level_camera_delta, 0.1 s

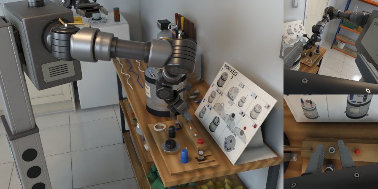R 168 753 1263, 50 82 26, 46 1 -89, 30. L -252 346 1614, 47 11 -87, -87 -7 -48, 110. Camera 833, -2 45 89, 100 5 0

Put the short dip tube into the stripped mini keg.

R500512500500500500500 L500500500
